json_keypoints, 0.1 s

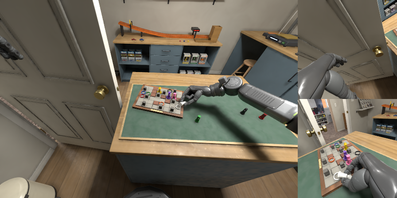R 499 -257 907, -26 67 -70, 92 40 4, 2, tips 15 34 124, 16 58 125, 6 44 64, -10 41 57, -22 41 52. L 427 323 1190, 0 0 -100, -100 0 0, 96, tips 15 12 123, 21 -106 124, 4 -106 125, -13 -107 122, -28 -104 102. Base. Camera 122 -12 1329, 70 -10 -70, -13 -99 1
{"right": {"points": [530.3, -337.3, 990.3, 488.5, -261.7, 906.3, 509.0, -252.8, 907.1], "thumb": [15.2, 34.0, 124.3], "index": [16.4, 58.3, 125.2], "middle": [6.3, 44.4, 64.0], "ring": [-9.8, 41.1, 56.9], "little": [-21.5, 40.9, 51.7]}, "left": {"points": [426.6, 322.7, 1310.3, 368.9, 322.6, 1190.2, 484.9, 322.7, 1190.4], "thumb": [15.1, 12.0, 123.1], "index": [21.1, -105.6, 124.2], "middle": [4.0, -106.2, 125.3], "ring": [-12.6, -106.9, 121.5], "little": [-28.2, -104.4, 102.2]}, "base": [0.0, 0.0, 0.000]}

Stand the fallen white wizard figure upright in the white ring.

{"right": {"points": [524.5, -331.8, 1005.4, 490.7, -269.5, 908.0, 508.7, -260.8, 909.5], "thumb": [16.0, 42.6, 122.1], "index": [17.5, 50.4, 122.5], "middle": [6.3, 45.2, 63.3], "ring": [-10.6, 41.9, 56.2], "little": [-21.4, 41.7, 50.9]}, "left": {"points": [426.6, 322.8, 1310.3, 368.8, 322.5, 1190.2, 484.8, 322.6, 1190.4]}}
